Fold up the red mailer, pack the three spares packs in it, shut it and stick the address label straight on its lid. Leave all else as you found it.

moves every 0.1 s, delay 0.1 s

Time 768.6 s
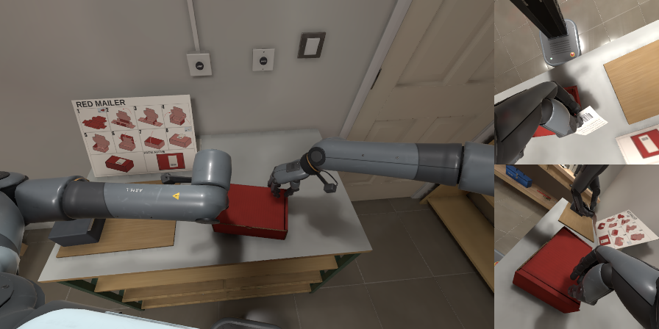C550 R531648341500600500401500515011t517533624i525560625m506561624r486560621e605554282 L478629332476556579483417554000t517457622i524446624m506444624r487449621e403577291 E509550

L540500501503519500500
L539500502503518500500
L540500502504519500500
L540501502504519500500
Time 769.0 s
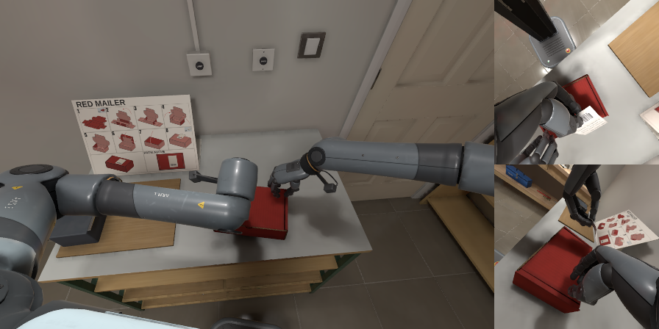C550 R531648341500600500401500515011t517533624i525560625m506561624r486560621e605554282 L496629333499552585499415552000t517457622i524446624m506444624r487449621e413580298 E509550

L530506501503514499500
L514514500501507499500
L502519497
L498521493
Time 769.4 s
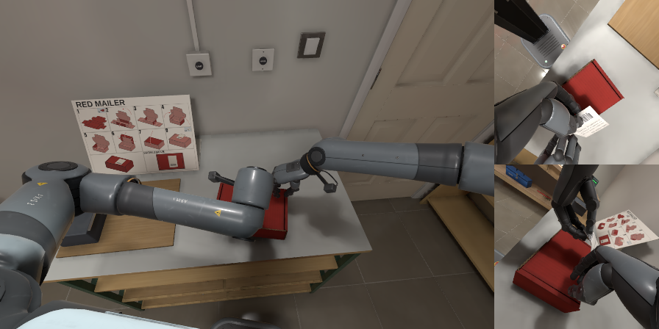C550 R531648341500600500401500515011t517533624i525560625m506561624r486560621e605554282 L504635333510550586506413549000t517457622i524446624m506444624r487449621e418582299 E509550

L498521491
L499520490
L499519489
L498519489t503487495
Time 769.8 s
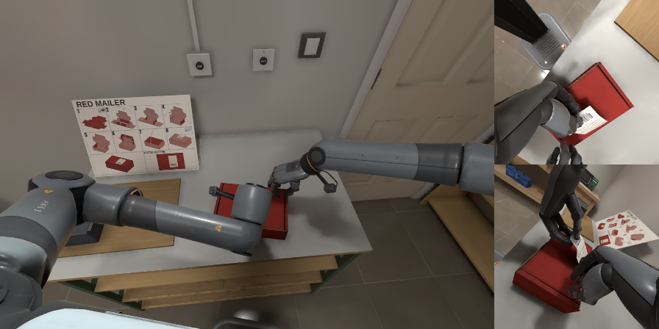C550 R531648341500600500401500515011t517533624i525560625m506561624r486560621e605554282 L504644329511550586506413549000t517457622i524446624m506444624r487449621e418586297 E509550

L498519489
L499519489
L499514491
L499507495
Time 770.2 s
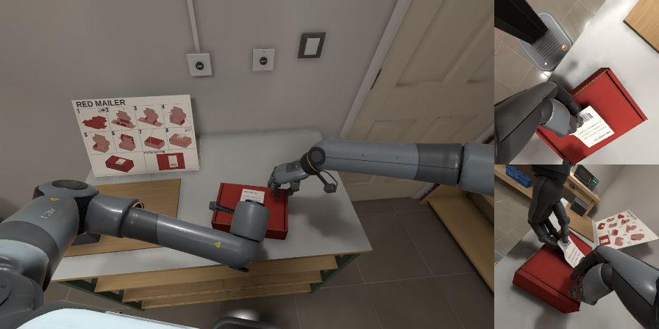C550 R531648341500600500401500515011t517533624i525560625m506561624r486560621e605554282 L504651325511550586506413549000t517457622i524446624m506445624r487449621e418589294 E509550

hold
hold
R490500501t500497500i500503500m500502501r500503500
R480501502e487497511 L500500500
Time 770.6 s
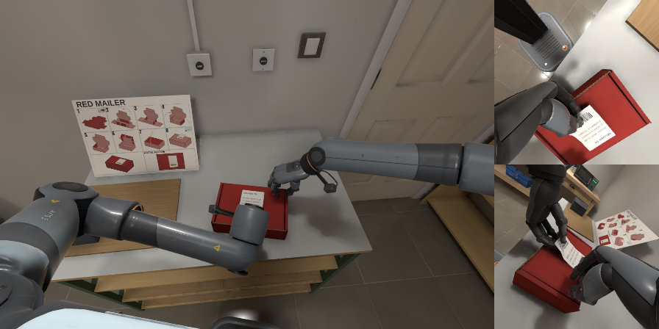C550 R529648341500600500401500515012t517533624i525561625m506561624r486561621e604554283 L503652325511550586506413549000t517457622i524446624m506446623r487449621e418589294 E509550

R476501503t500495500i500505500m500505500r500505500e485498512
R475500504t500498500i500502500m500502500r500502500e486501510
R475500503t500495500i500505500m500505500r500505500e485501510
R476501503t500498500i500502500m500502500r500502500e484500510
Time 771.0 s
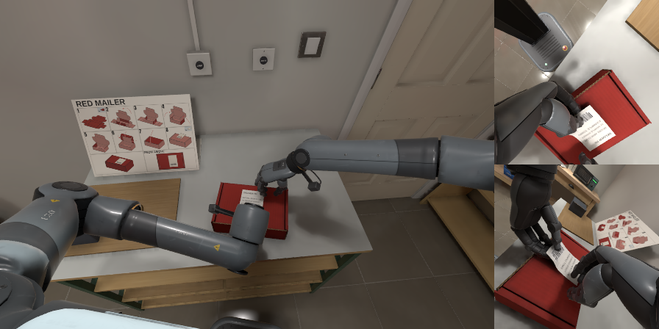C550 R519648342500600500401500515020t517529624i525565625m506565625r486566621e597553288 L503651325511550586506413550000t517457622i524446624m506446623r487449621e418589294 E509550

R476501503t500493500i501507500m500507500r499507500 L501500501
R477503502
R480510502 L500499501
R485516500
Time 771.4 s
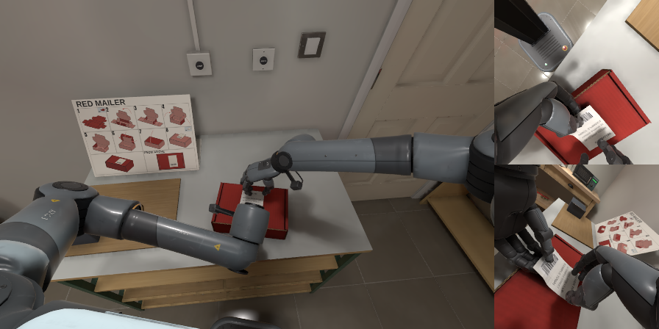C550 R509650343500600500401500515033t517522624i526572625m506572625r485572621e590555292 L504651325511550586506413550000t517457622i524446624m506445623r487449621e418589294 E509550

R493516500 L501499501
R498513500 L501499501
R500512499 L500499501
R501514499 L500499502
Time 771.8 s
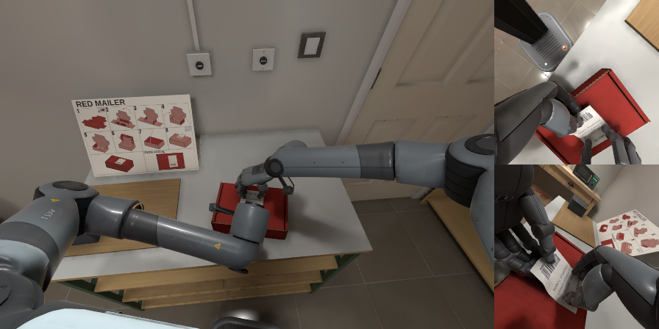C550 R506655344500600501401500515035t517521623i526572625m506571624r485573621e587559294 L503651326511550586506413549000t517457622i524446624m506445623r487449621e418589295 E509550

hold
R502514499 Lt501490496i499508497m500504498
Rm500502501 L500500502t500496499i500503499m500501499
Rm500503501 L500499503t500501500i500499500m500499500r500499500
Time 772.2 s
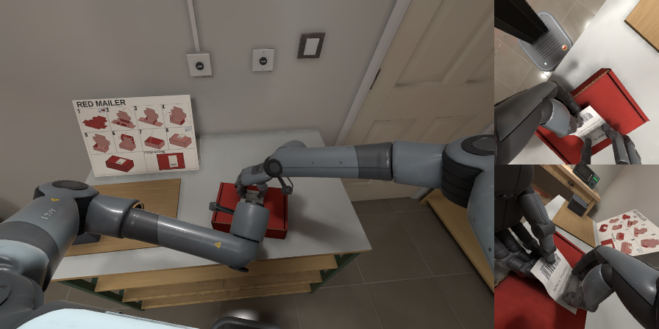C550 R506655345500600501401500515035t517520623i526572624m506571624r485573621e587559294 L504651326511550586506413549000t517458622i524446624m506445624r487449621e418589296 E509550

Rt499502500 Lt500501500i500499500m500499500r500498500
Rt499503500 L500499504t500500499m500501500r500499500
R502514498m500503501 L500499504t500501500m500500499r500499500
Rm500504501 L500499504t500504500i500496500m500497500r500496500
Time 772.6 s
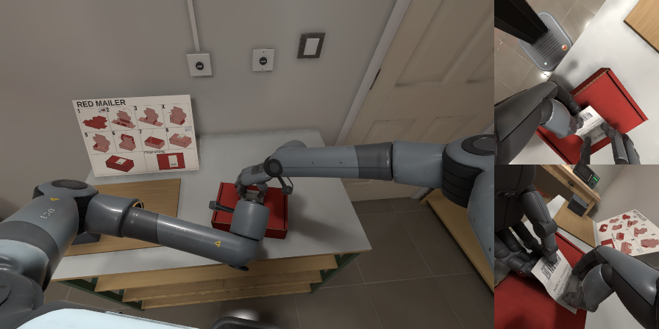C550 R506655345500600501401500515035t517520623i526572624m506571624r485573621e587559294 L504650327511550586506413549000t517459622i524445624m506443624r487447621e418589296 E509550

Lt500505500i501495500m500495500
Rm500504502 Lt500503500i501494500m500497500
Rt499503501i500501501
Rt499504501
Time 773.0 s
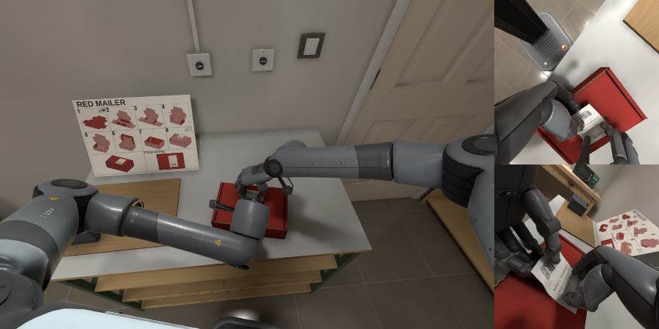C550 R506654345500600501401500515035t517520624i526572625m506572624r485573621e587559294 L504649327511549586506413549008t517463622i525439624m506439624r487443621e418588296 E509550

hold
Rm500504501
Rt499503499 Li500501500m500501500
Li500502500
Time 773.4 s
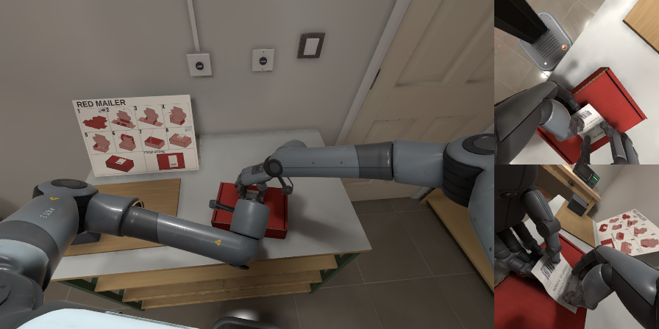C550 R506654345501600501401501515034t517521624i526572625m506572625r485573621e587559294 L504649327511549586506413549008t517463622i525438624m506439624r487443621e418588296 E509550

L499501503
Ri500501500 L499502504
hold
hold
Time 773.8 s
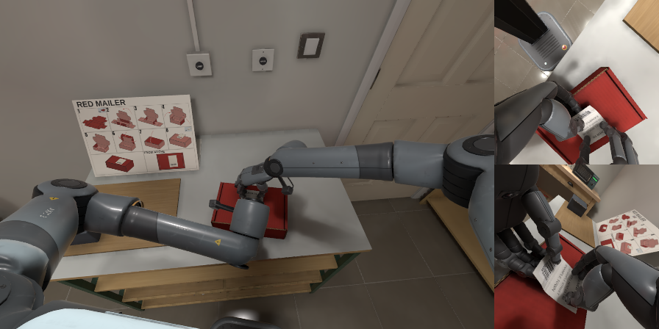C550 R506654345500600501401500515035t517521623i526572625m506572624r485573621e587559294 L503650328511550586506413549007t517463622i525440624m506440624r487443621e418588296 E509550

hold
L499501501m500500499
Rt498504500m500504502 L499501499
L499501498
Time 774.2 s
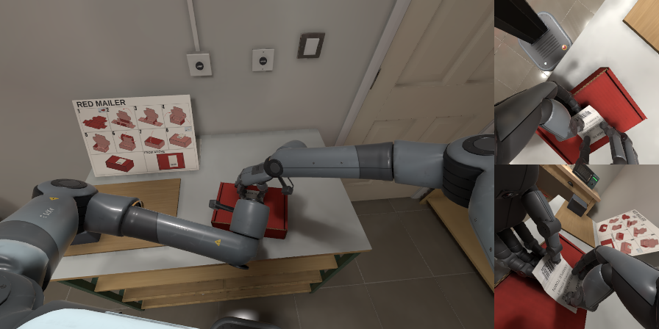C550 R506654345500600501401500515035t517521624i526572625m506572624r485573621e587559294 L503650327511549586506413549007t517463622i525440624m506439623r487443621e418588296 E509550

R500502502500500500500 L499501503m500501500
Li500501500
R499502502t500501500
Rt501498500i500499500m500503501
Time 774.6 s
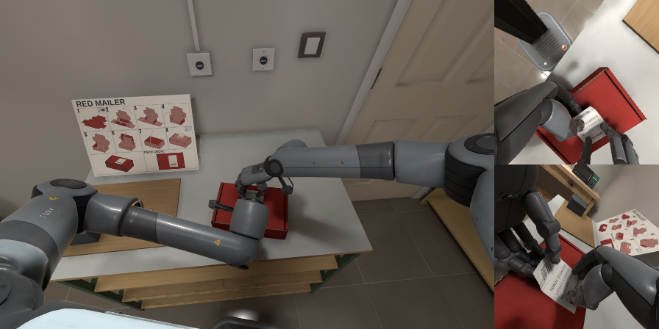C550 R506654344500600501401500515032t515524624i526573625m506573625r485573621e587559293 L503650327511550586506413549007t517463622i525441624m506440623r487443621e418588295 E509550

Rm500503501
Rt501498500 Lm500499500
Rm500502501
Rt501499500
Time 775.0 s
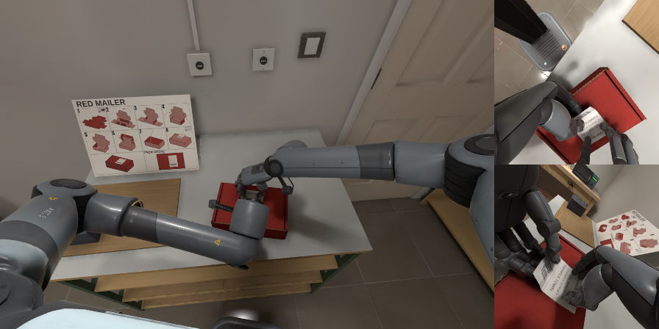C550 R506654344500600501401500515034t516522624i526572625m506573625r485573621e587559293 L503650327511550586506413549007t517463622i525441624m506439623r487443621e418588295 E509550

Rm500502501 Lm500501500
Rt500499500
R501504500t500499500
R501507499499500500500
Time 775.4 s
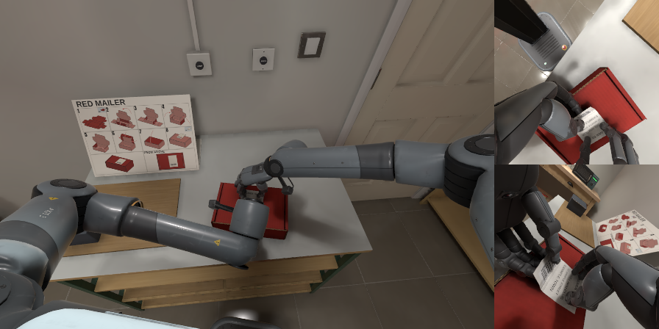C550 R506654344500600501401500515034t517521623i526572625m506573625r485573621e587559293 L503650327511550586506413549007t517463622i525441624m506440624r487443621e418588295 E509550

R502509498m500502501 Li500499500
R503512497498500499500
R503513497 L500501500
L501501499
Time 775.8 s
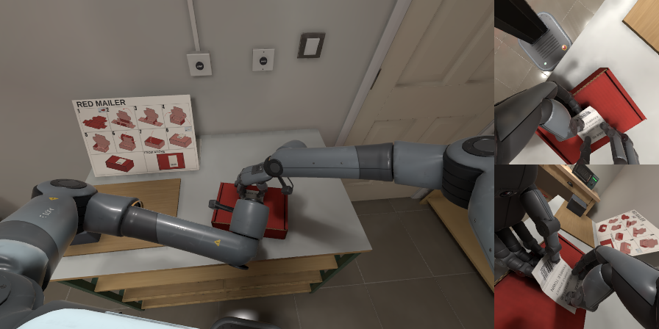C550 R506654345500600501401500516035t517521623i526572625m506573624r485573621e587560294 L503650327511550586506413549007t517463622i525441624m506440624r487443621e418588296 E509550

L501500499
L501500499
L501500499
Rt500500501 L501500498499500500500i500501500
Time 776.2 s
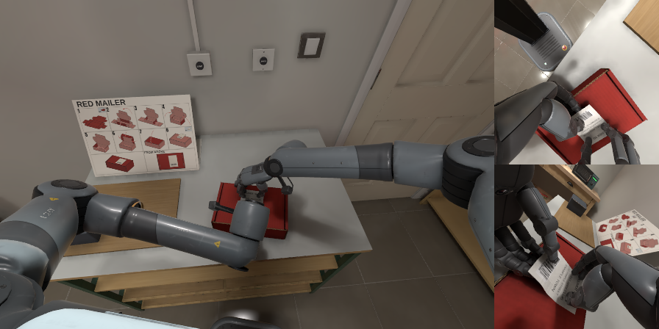C550 R506654345500600501401500515035t517521623i526572625m506572624r485573621e587560293 L503649326510550586506413549007t517463622i525440624m506439624r487443621e418589295 E509550

Ri500501500
Lm500502499
R503513497i500501499m500501501 Lm500502499
hold
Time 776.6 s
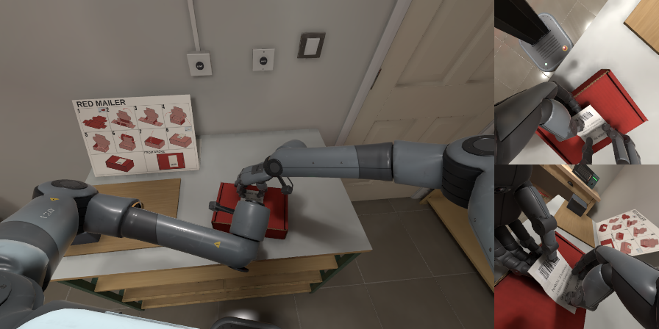C550 R506654345500600501401500516035t517521624i526572625m506573624r485573621e587560294 L504649326510550586506413550007t517463622i525440624m506440624r487443621e418589295 E509550

hold
Ri500500501 Lm500501499
hold
Li500499500r500499500
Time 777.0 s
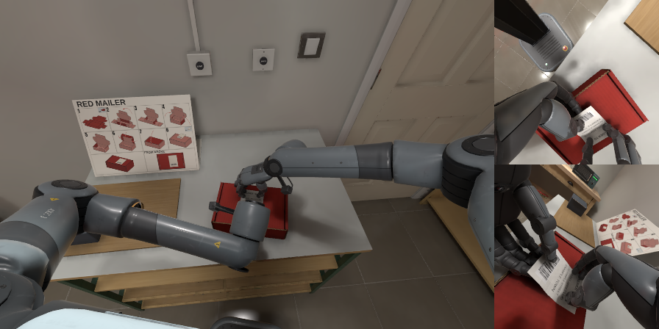C550 R506654345501600501401500516035t517521624i526573625m506573624r485573621e587559294 L504649325511550586506413550006t517463622i525441624m506441623r487443621e418589296 E509550

Ri500499500 Lt500502501m500498501r499494500
Lt500504501i500498500
Rm500501502 L500500499t500504501m500498501r500496500
L499500494r500499500
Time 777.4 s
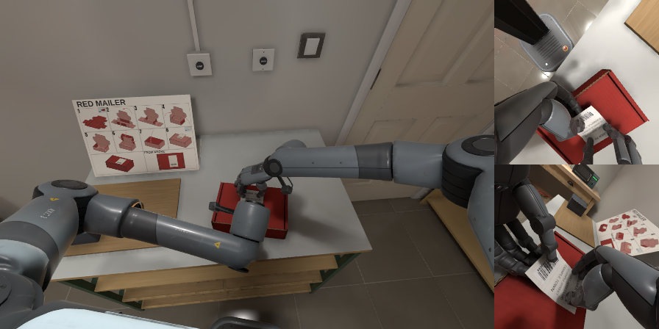C550 R506654345500600501401500516035t517521624i526573625m506573624r485573621e587560294 L504649325511550586506413550011t517466623i525439624m506439624r486438621e418589295 E509550

L499500490
L499499489t500502500i500499500m500498500r500499500
Rt501500500 L499498489t500503500i500497500m500497500r500498500
L498497488t500502500i500499500m500498500r500499500
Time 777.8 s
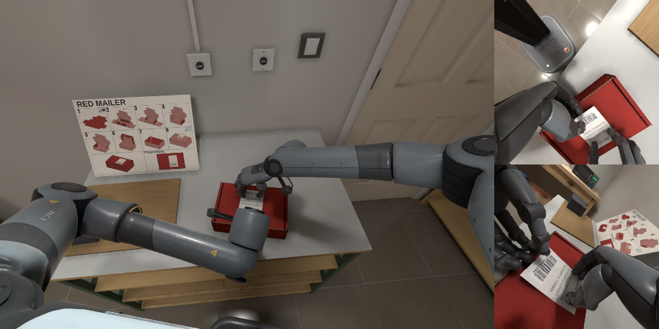C550 R506654345500600501401500516035t517521624i526572625m506572625r485573621e587560294 L503648320511550586506413550015t517469623i525437624m506437624r486437621e417590294 E509550

Rm500501501 L494496490t500504500i500496500m500496500r500496500
L487495493t500502500i500498500m500499500r500499500
L478496496t500507500i501493500m500494500r499494500
Rm500501501 L471496500
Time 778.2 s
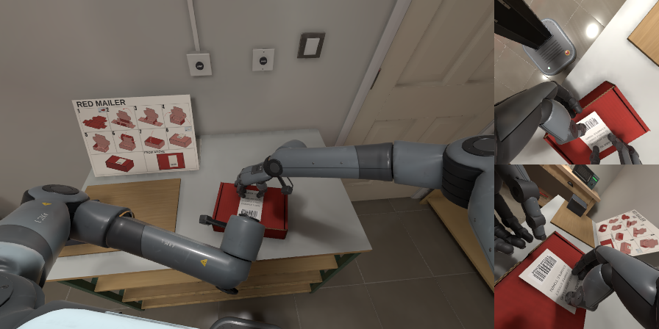C550 R506654345500600501401500515035t517521624i526572625m506572625r485573621e587560294 L497646315511550586506413550023t517473623i525433624m506434624r486434621e411588292 E509550

L466496504
L463496508498500501500m500498500r500498500
L461498512496499501500
L459499517495499501500
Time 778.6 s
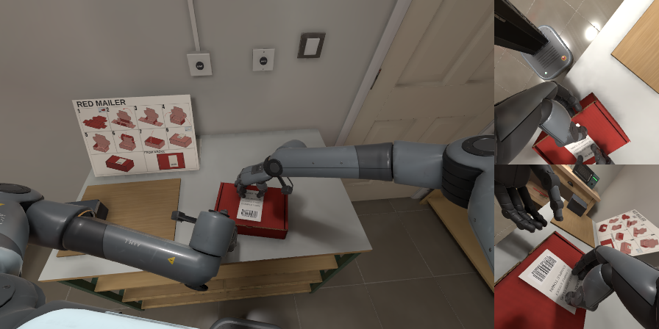C550 R506654345500600501401500515035t517521624i526572625m506572625r485573621e587560294 L481644318510553585506415552031t517477623i526429624m506429624r485429621e397577286 E509550

L457499519495500501500
L456499519495500501500
L457500519495500501500
L457500520495500501500
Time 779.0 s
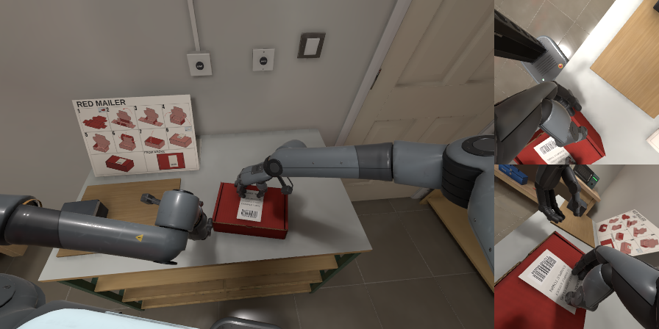C550 R506654345500600501401500515035t517521624i526572625m506572624r485573621e587560294 L462644325509559580507419558032t517477623i526429624m506429624r485429621e386561278 E509550

L468500515496500500500
L486500508
Ri500500499
Rt500500499
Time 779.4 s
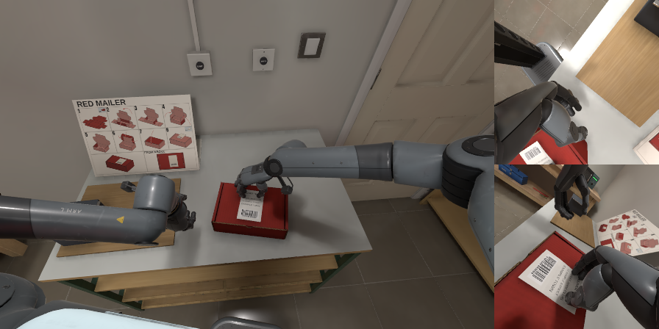C550 R506654345500600501401500515035t517521624i526572625m506572624r485573621e587560294 L454644328509561578507421561032t517477623i526429624m506429624r485429621e384554275 E509550

hold
Ri500500501
Ri500501500m500501501
Rt501506500i500498500m500499500 L501501501
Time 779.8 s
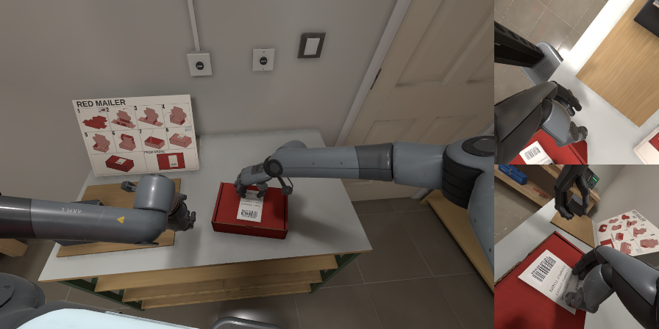C550 R506655345500600501401499515035t517520623i526572624m506572624r485573621e587560293 L454644328509561578507421561032t517477623i526429624m506429624r485429621e384554275 E509550

Rt501511499i500496499m500498500
Rt501514498i500494499m500496500
Ri500495499
Rt501511499
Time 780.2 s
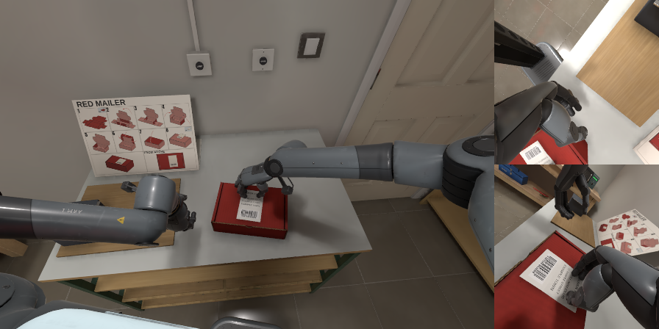C550 R506655345500600501401500515025t517528622i525567623m506571623r485573621e587560294 L454644328509561578507421561032t517477623i526429624m506429624r485429621e383554275 E509550

R502510497t501502501i500501501m500499501
R503505497t500497501i500503501
R502501495t500495501i500503501m500501501
R501498491t500494501i500503501
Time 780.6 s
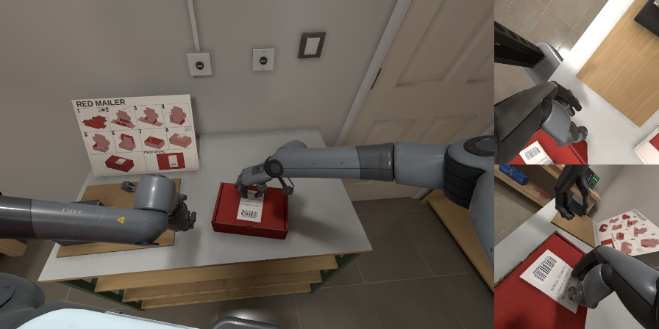C550 R506654343500600500401500515024t517529622i525568624m506570624r485573621e588559292 L454644328509562578507421561032t517477623i526429624m506429624r485429621e384554274 E509550

R500496487t500495501i500503501m500502501
R498496482t500495501i500503500m500502501e504486500
R498499481e502486501
R499500489m500501500
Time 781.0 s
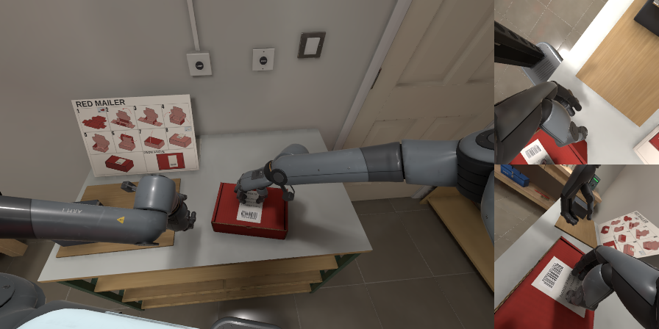C550 R506653337500600500401500515032t517523624i526571625m506572625r485573621e589554293 L454644328509561578507421561032t517477623i526429624m506429624r485429621e384554274 E509550

hold
Rt500499500
hold
R500503498
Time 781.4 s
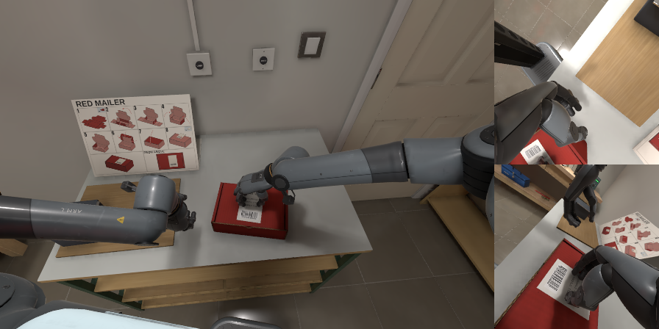C550 R506653336500600499401500515034t517522624i526572624m506572625r485573621e589553292 L454644328509562578507421561032t517477623i526429624m506429624r485429621e384554274 E509550

R499507497 L499500500
R499510497
R500511498500500500500
R501512498
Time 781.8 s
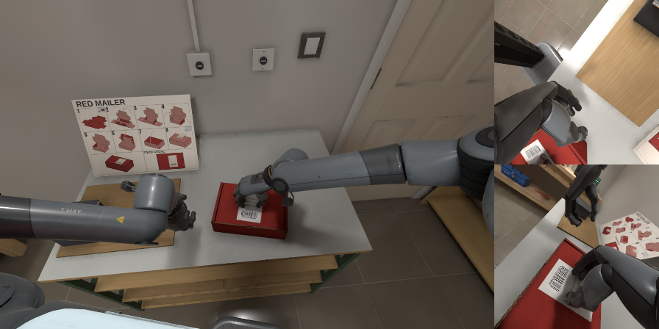C550 R505655336500600500401500515035t517520623i526572624m506571624r485573621e589555293 L454644328509561578507421561032t517477623i526429624m506429624r485429621e383554274 E509550

hold
R502507497m500502501 L500501502
R502502496t500502500
R501498493m500502501
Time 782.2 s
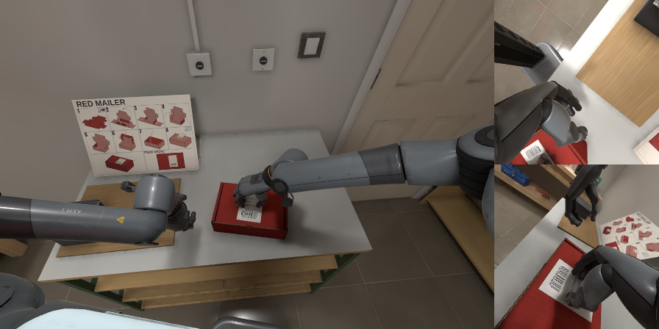C550 R505654335501600500401501515034t516521623i526572624m506572624r485573621e589554293 L454644328509562578507421561032t517477623i526429624m506429624r485429621e384554274 E509550

R499495489t501501500m500502501
R498495485t501500500e500488501
R498499481m500499500e501488500
R498503486e502496499
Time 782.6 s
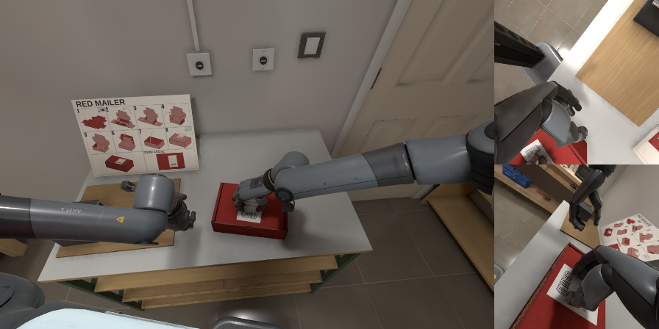C550 R505653329500600500401500515034t517522623i526572624m506573625r485573621e590550293 L454644328509561578507421561032t517477623i526429624m506429624r485429621e384554274 E509550

R500508493e500503500
R500511497e499506500
R500510498e499508500
R501511498e497507501
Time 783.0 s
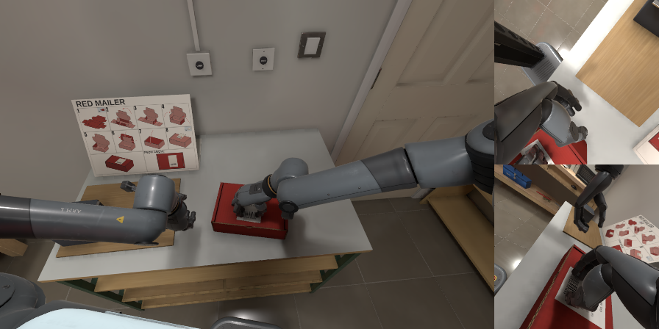C550 R504655327500600500401500515034t517521623i526572624m506571624r485573621e590551293 L454644328509561578507421561032t517477623i526429624m506429624r485429621e383554274 E509550

R502510498t500498500i500502500m500504500r500502500
R502499498m500505501
R503485498i500503500m500506501
R511476499500504501500
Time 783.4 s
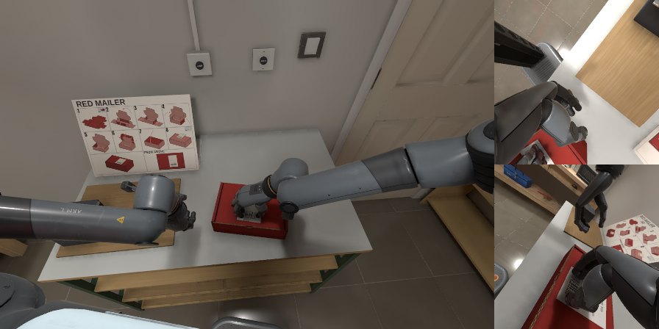C550 R505652326500600500401500515039t517519623i526574624m506575625r485574621e591549292 L454644328509562578507421561032t517477623i526429624m506429624r485429621e384554273 E509550

R524477497501508500500t500498500i500502500r500502500
R536483494500511500500i500502500
R543486494500512500500
R544488496500513500500r500501500
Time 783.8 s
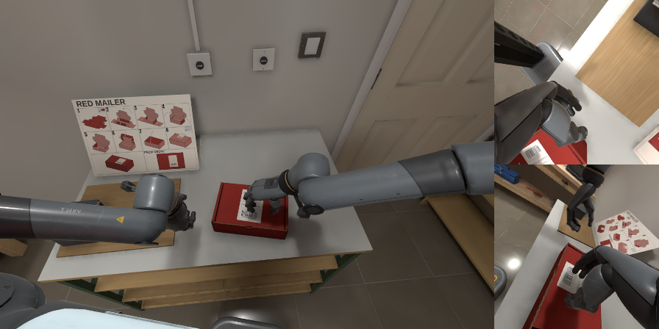C550 R519644325500600500405500530042t517518623i526576624m506577625r485576621e606545282 L454644328509561578507421561032t517477623i526429624m506429624r485429621e383554274 E509550

R544489496500514500500
R544489495500513500500
R544488494499513500500t500498500i500502500m500502500r500502500
R544488494499514500500
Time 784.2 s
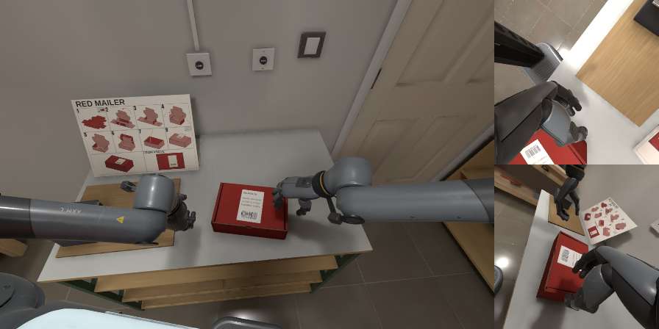C550 R540638322500600500414500551044t517517623i526577624m506578625r485578621e620543266 L454644328509561578507421561032t517477623i526429624m506429624r485429621e384554274 E509550

R543489495500513500500t500498500
R529493497500509500500
R511498499
hold
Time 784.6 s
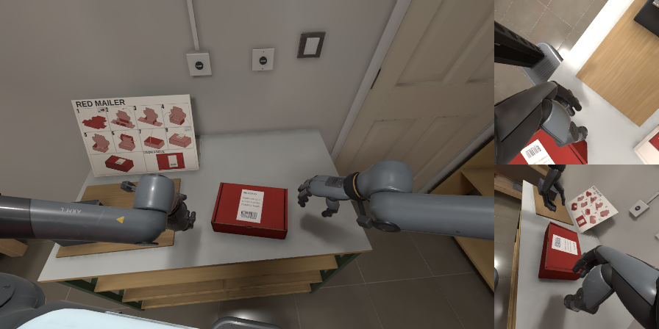C550 R550636321499600500420499560046t517516623i526578624m506579625r485578621e625540255 L453644328509561578507421561032t517477623i526429624m506429624r485429621e383554274 E509550

hold
hold
hold
L501499499
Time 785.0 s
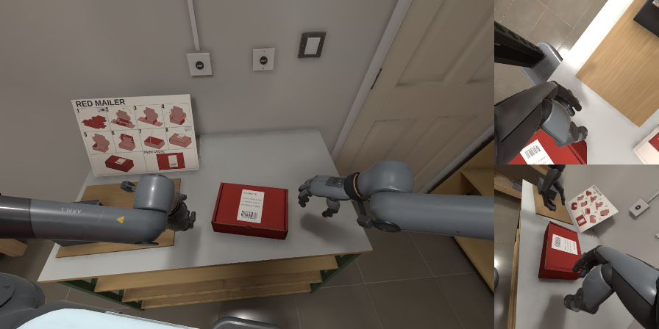C550 R550636321500600500420500560047t517516623i526578624m506579625r485578621e625540255 L454644328509562578507421561032t517477623i526429624m506429624r485429621e384554274 E509550

L500498498
R500499500
hold
hold
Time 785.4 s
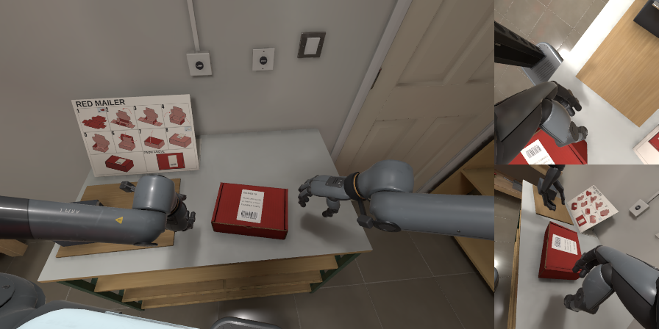C550 R550635321500600500420500560047t517515623i526578624m506579625r485578621e625540255 L454643328509561578507421561032t517477623i526429624m506429624r485429621e383554273 E509550

L501500499
hold
hold
hold
hold
